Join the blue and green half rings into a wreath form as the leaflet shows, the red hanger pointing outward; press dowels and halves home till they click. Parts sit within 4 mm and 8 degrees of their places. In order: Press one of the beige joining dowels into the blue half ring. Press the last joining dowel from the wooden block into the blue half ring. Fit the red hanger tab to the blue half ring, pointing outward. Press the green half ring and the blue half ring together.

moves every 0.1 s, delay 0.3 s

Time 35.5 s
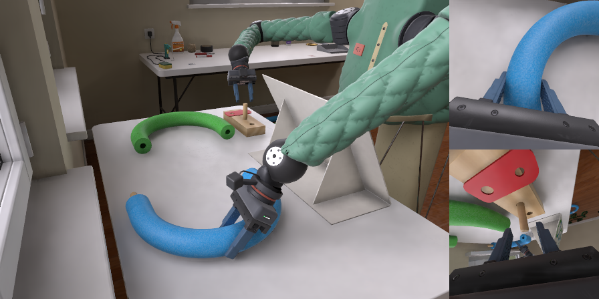C525 R520598571510570429599500514045e546547733 L501618387446582483471501596057e625488390

R503505493499500500460
R502501499500500500462
hold
R501498501
R501492501e496496497
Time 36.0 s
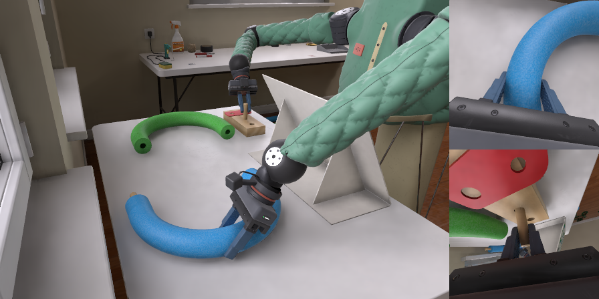C525 R521605564510569429599500514017e540553726 L500618387446582483471501596057e625488390

R501484501
R500475500
R499469498500499501500
R493469489499496504500
R486473478499491508500
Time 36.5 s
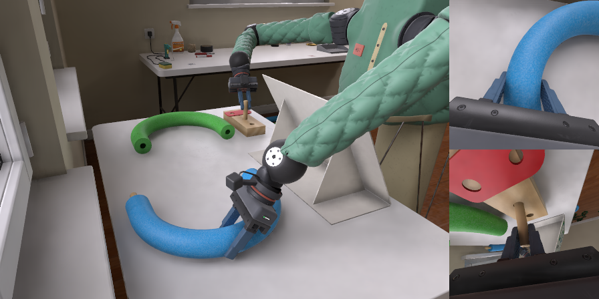C525 R521601564511569429599500514017e540551726 L501618387446582483471501596057e625488390

R481481468498483515500
R479489463497477522500e466504462 L501499500
R481496461495472527500e467506458
R484499461495469530500
R486502460494467531500
